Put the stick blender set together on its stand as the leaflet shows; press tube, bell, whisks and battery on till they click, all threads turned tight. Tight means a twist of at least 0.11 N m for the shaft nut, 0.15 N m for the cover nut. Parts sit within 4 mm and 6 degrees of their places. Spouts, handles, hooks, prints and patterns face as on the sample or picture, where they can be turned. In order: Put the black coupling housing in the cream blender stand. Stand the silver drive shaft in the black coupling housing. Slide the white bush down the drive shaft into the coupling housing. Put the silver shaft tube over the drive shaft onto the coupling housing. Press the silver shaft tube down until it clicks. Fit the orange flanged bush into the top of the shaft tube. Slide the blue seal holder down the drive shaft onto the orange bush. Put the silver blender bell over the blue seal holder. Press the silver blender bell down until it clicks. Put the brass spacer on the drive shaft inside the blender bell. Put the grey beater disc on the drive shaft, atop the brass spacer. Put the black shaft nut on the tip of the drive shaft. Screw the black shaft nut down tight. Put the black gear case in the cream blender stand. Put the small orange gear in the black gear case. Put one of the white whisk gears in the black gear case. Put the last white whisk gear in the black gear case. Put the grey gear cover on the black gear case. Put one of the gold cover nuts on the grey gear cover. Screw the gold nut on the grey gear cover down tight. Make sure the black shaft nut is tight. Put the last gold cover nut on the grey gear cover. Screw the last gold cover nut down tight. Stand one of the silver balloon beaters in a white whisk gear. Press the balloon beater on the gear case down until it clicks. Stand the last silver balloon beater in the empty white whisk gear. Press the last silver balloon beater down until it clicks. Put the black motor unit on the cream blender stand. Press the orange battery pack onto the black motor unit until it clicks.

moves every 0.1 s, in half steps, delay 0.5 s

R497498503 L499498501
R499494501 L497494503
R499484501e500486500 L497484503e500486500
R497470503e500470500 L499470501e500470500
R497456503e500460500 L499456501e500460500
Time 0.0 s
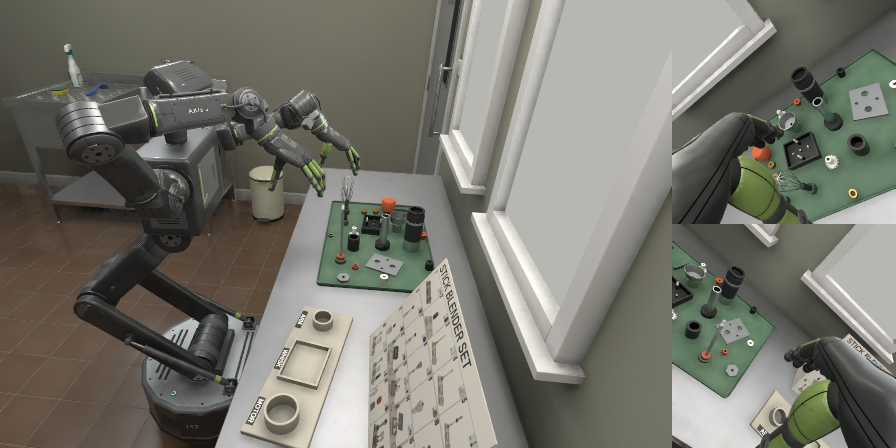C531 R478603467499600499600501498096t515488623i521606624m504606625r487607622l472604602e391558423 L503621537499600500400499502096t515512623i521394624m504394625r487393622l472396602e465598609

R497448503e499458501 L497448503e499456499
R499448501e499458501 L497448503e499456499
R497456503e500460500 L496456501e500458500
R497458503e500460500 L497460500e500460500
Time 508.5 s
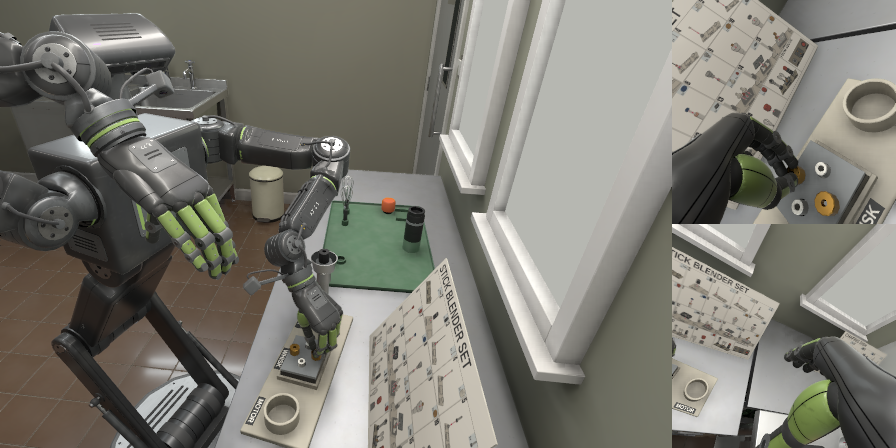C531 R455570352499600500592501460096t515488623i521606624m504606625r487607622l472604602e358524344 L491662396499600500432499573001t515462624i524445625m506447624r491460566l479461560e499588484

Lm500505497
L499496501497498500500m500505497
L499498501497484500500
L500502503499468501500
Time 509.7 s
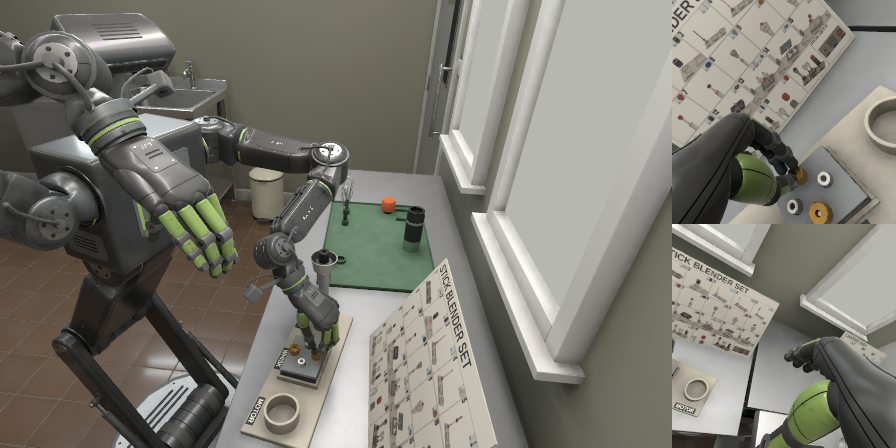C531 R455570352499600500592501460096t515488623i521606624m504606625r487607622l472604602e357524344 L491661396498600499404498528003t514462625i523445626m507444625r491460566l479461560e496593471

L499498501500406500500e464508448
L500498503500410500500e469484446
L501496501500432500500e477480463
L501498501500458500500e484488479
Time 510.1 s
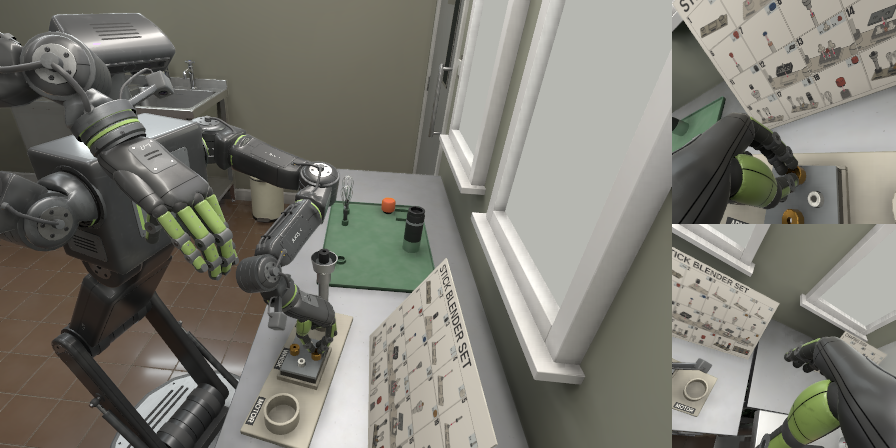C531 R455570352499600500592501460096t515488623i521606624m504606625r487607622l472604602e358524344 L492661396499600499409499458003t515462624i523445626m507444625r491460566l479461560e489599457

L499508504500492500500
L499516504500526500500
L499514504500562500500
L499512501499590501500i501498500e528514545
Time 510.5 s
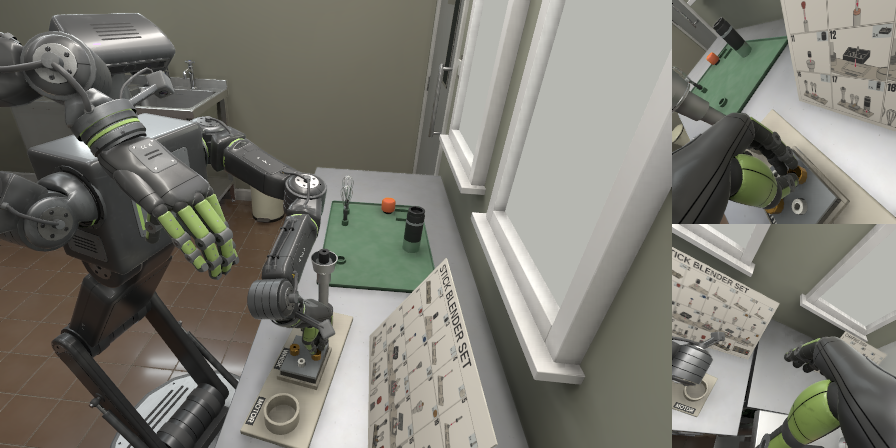C531 R455570352499600500592501460096t515488623i521606624m504606625r487607622l472604602e358524344 L492660396500600499455499411003t515462624i523445626m507444625r491460566l479461560e482598447

L497512500499602501500i501497501e534516559
L497510500499604501500m500499501e536492558
L496510501501606501500i502496501
L496510501501606501500m499498501
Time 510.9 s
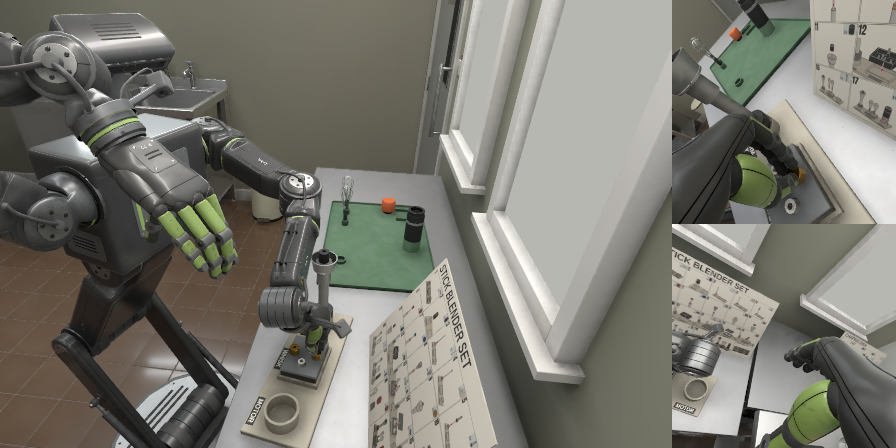C531 R455569352499600500592501460096t515488623i521606624m504606625r487607622l472604602e358524345 L492662396500600500453500412002t515462624i523446625m507445625r491460566l479461560e484597448

L496510501501604501500i502495502
L494508503500604500500i500500501
L496508504500604500500t499500501m500496503e524474583
L497508506500600500500i499502499e517476576
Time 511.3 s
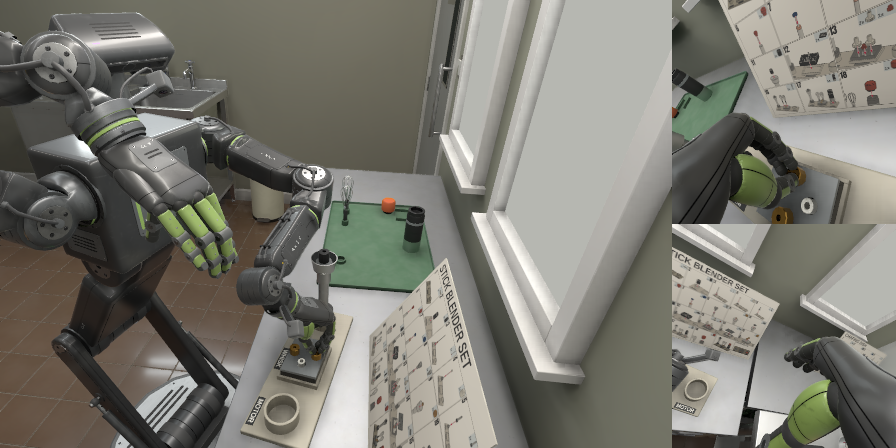C531 R455570352499600500592501460096t515488623i521606624m504606625r487607622l472604602e358524344 L492662396500600499406499467002t515462624i523447624m507445625r491460566l479461560e491595461

L497508506500578500500e510482555
L497506506500546500500m501495503
L497498506500510500500
L497490503500476500500m501495503
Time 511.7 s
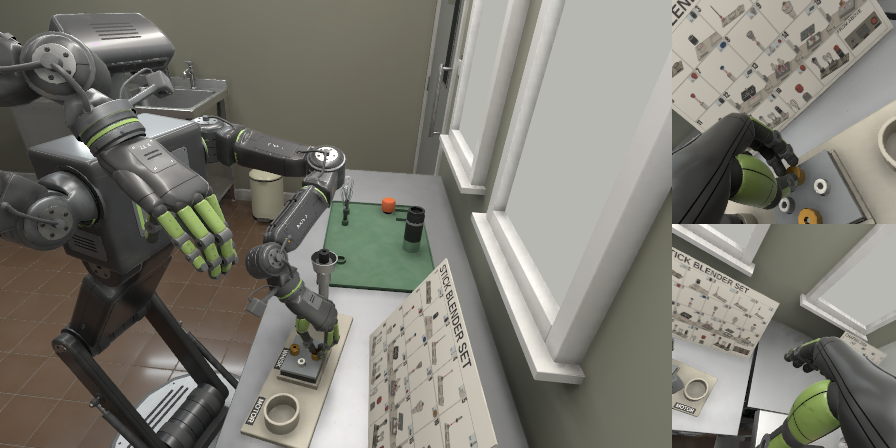C531 R455570352499600500592501460096t515488623i521606624m504606625r487607622l472604602e358524344 L492662396499600499409500541003t516462624i525442626m505446624r491460566l479461560e498589477

L497490503499440501500m501495503e493514459
L497494503499412501500m500499500e487522436
L497496500500402500500m500502498
L497496500500398500500m500503498e473530414
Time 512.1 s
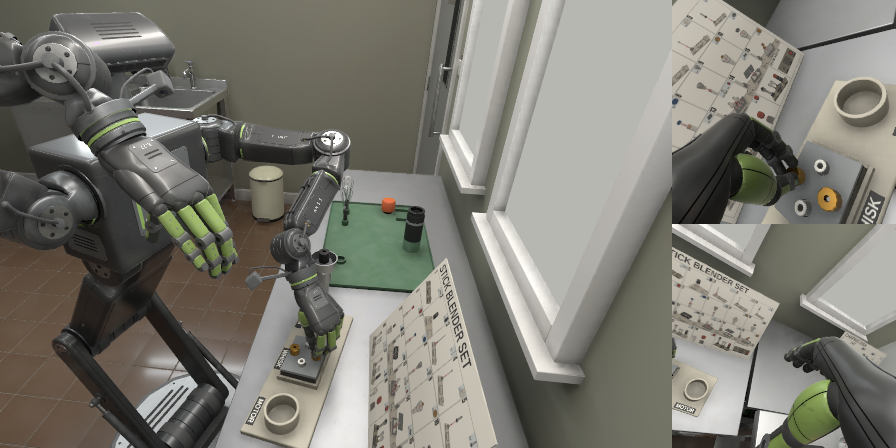C531 R455570352499600500592501460096t515488623i521606624m504606625r487607622l472604602e358524344 L491662396499600499437500578001t516461625i524444625m506445625r491460566l479461560e499585485

L499498501500398500500e469518415
L499498501501400499500
L499496501501398499500
L500498503500398500500
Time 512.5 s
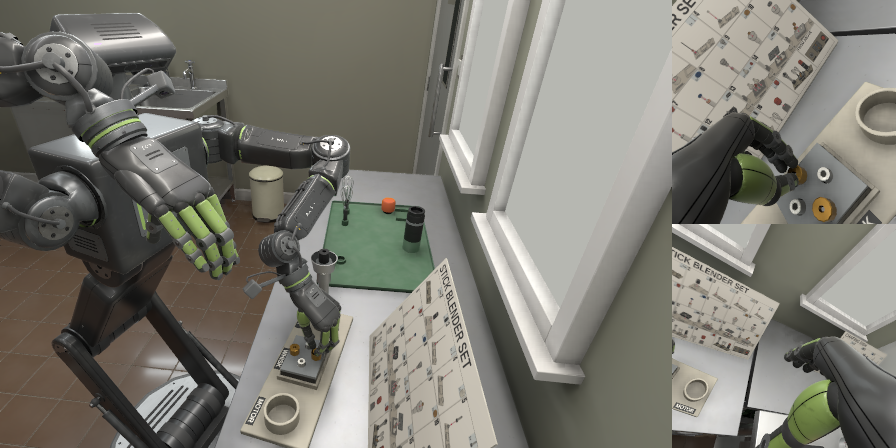C531 R455569352499600500592501460096t515488623i521606624m504606625r487607622l472604602e357524344 L491661396498600499408498538004t515462625i524444625m507441627r491460566l479461560e496590473

L500498503500400500500e462526445
L499500504500406500500e466500446
L499498501500428500500e474486460
L501496501499454499500
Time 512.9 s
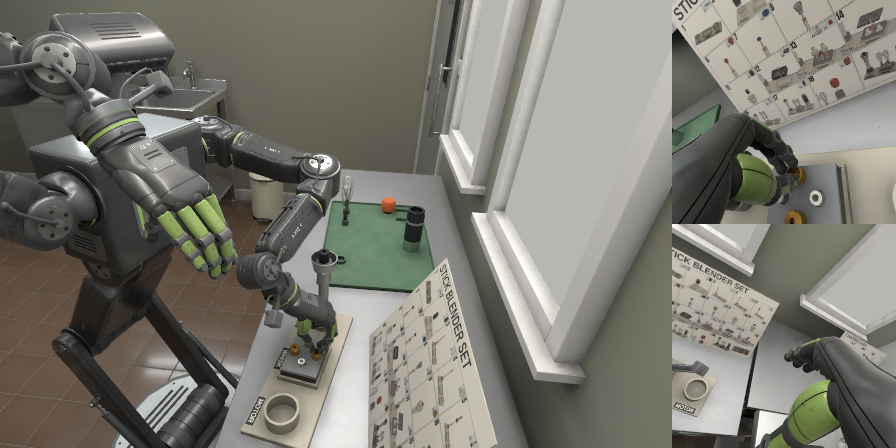C531 R455570352499600500592501460096t515488623i521606624m504606625r487607622l472604602e358524344 L492661396499600499407499463003t515462625i524444625m507444625r491460566l479461560e489596457

L500508503500492500500e493500490
L499516504500526500500e504496504
L499512504500562500500e518502527
L497510503499588501500t500500499e528516545
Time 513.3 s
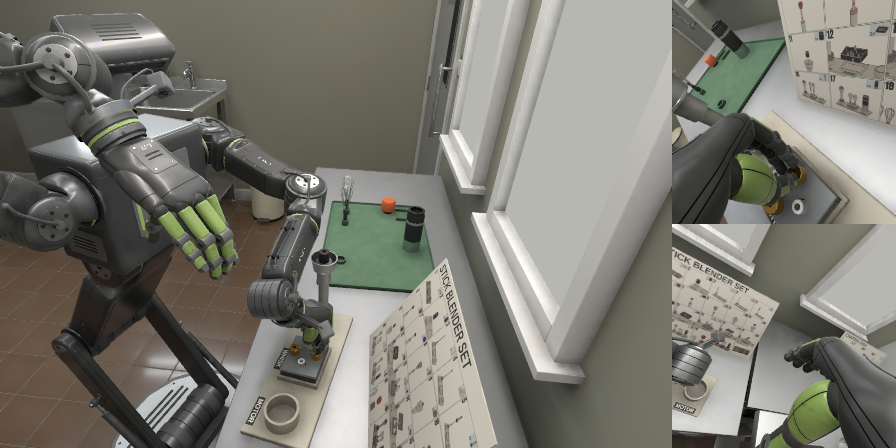C531 R455570352499600500592501460096t515488623i521606624m504606625r487607622l472604602e358524344 L492661396499600500455499411003t515462625i524444625m507444625r491460566l479461560e482598447

L499510501500602500500e533518558
L499510501500606500500m500498502e536498561
L497508503500606500500t498501500e538476566
L499508504500604500500m500496503e536480572
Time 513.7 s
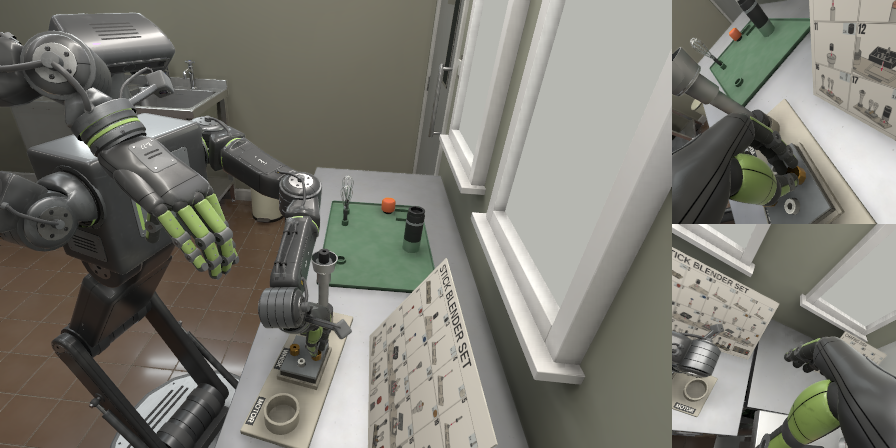C531 R455569352499600500592501460096t515488623i521606624m504606625r487607622l472604602e358524345 L492662396500600500453500412003t515462625i524444625m506445624r491460566l479461560e484597448

L499508504500604500500i500501500m500495503
L499508504500604500500t497501501m500494504
L497508506500606500500m501493504e523476582
L497508506501602499500t497502501m501492504e517472573
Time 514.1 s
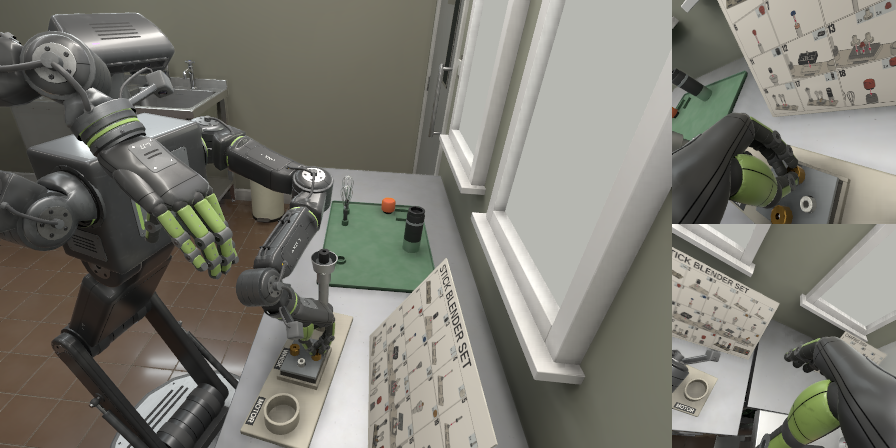C531 R455570352499600500592501460096t515488623i521606624m504606625r487607622l472604602e358524344 L492662396499600499406499467001t516461624i524444625m506447623r491460566l479461560e491596461

L497508506501578499500m501492504e510480552
L499506504500546500500m501491504e504490530
L499498504499512501500
L499488504500490500500m501491504
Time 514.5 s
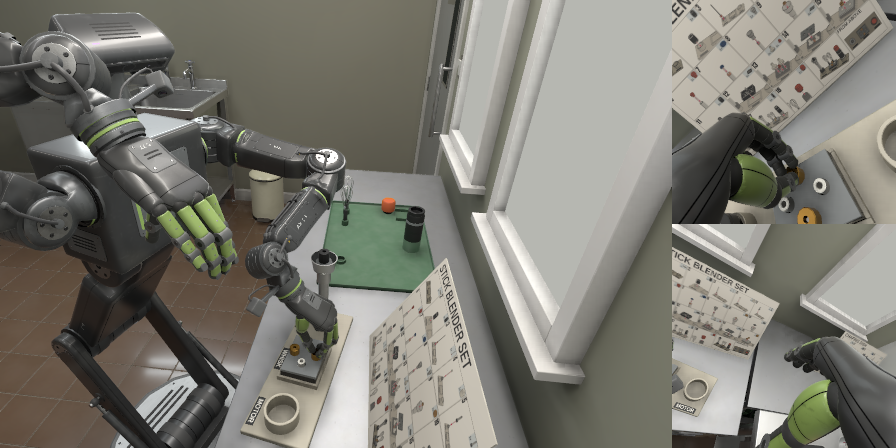C531 R455570352499600500592501460096t515488623i521606624m504606625r487607622l472604602e358524344 L491662396499600499409499541000t516461624i524444625m506448624r491460566l479461560e498590478

L499488504500488500500t500501500m501492504
Lt501500500m500499501
Lt502499500m499505498
Lm499506497
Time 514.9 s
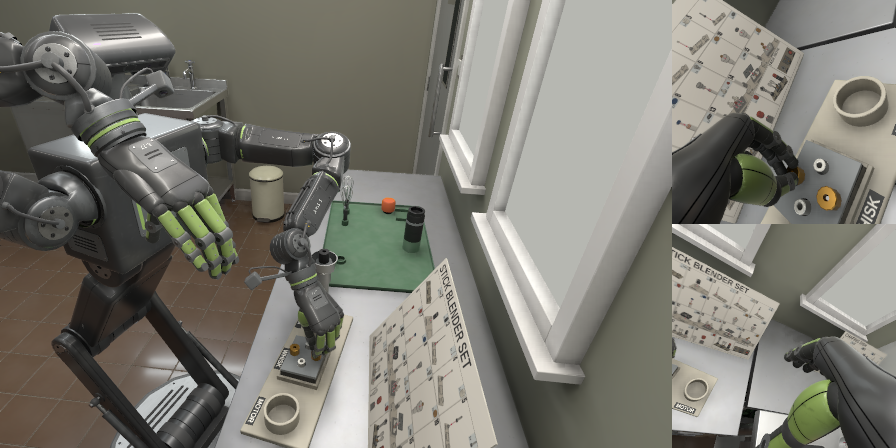C531 R455569352499600500592501460096t515488623i521606624m504606625r487607622l472604602e358524344 L491662396499600500437499578001t515462624i524444625m506446624r491460566l479461560e499587485

L499498501499498499500
L499500501499486499500
L499500501500468500500
L497500500500442500500e491514452
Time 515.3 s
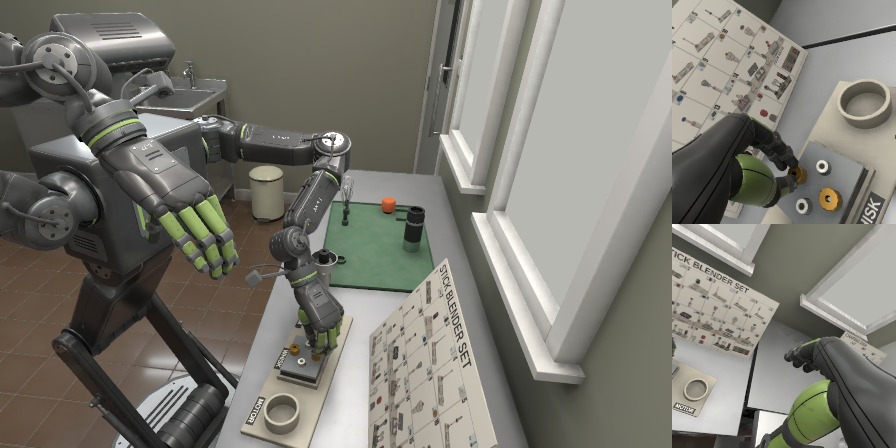C531 R455570352499600500592501460096t515488623i521606624m504606625r487607622l472604602e357524344 L491660396498600500433499574006t514463625i524445625m507439628r491460566l479461560e499586485

L500498500500420500500
L499498501500408500500
L499498501500406500500e474526424
L499498501501406499500
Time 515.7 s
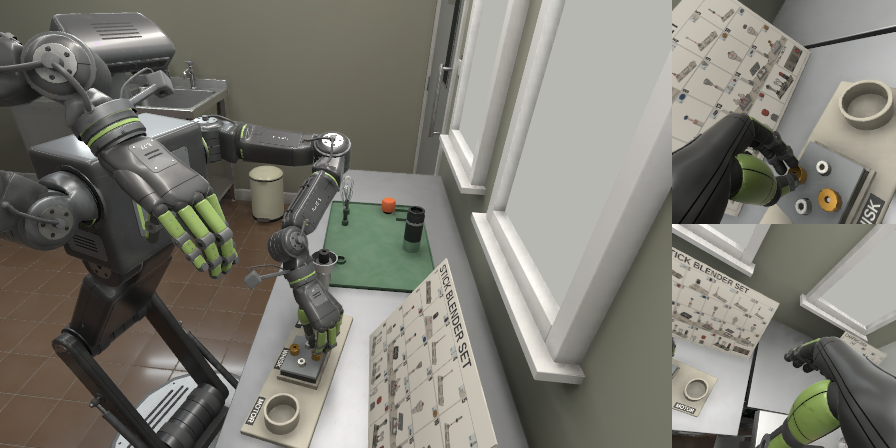C531 R455570352499600500592501460096t515488623i521606624m504606625r487607622l472604602e357524344 L491661396499600499427500568003t515462625i524445625m506444626r491460566l479461560e499588483

L499498501501408499500
L497498503500408500500e464524434
L500498503500408500500
L500498503500408500500e464514445
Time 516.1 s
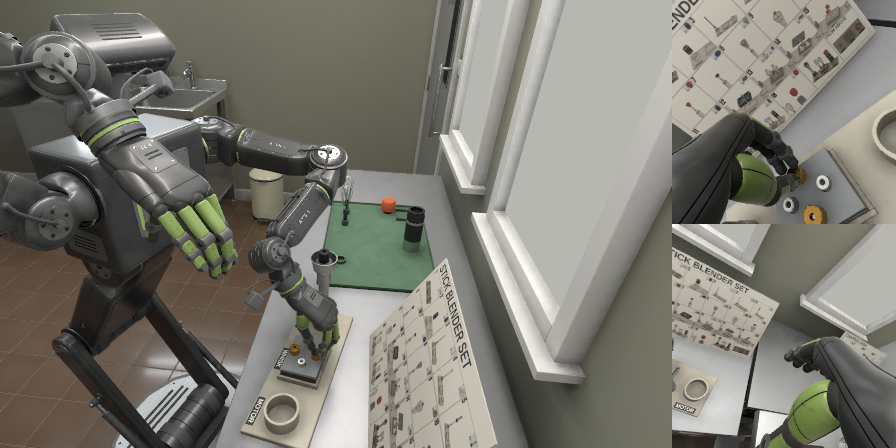C531 R455570352499600500592501460096t515488623i521606624m504606625r487607622l472604602e357524344 L491661396499600499401499515003t515462625i524445625m506444626r491460566l479461560e495593468

L497500503500412500500e467498451
L499496501499432499500e476486459
L501498501499458499500
L500508503500492500500e494496494
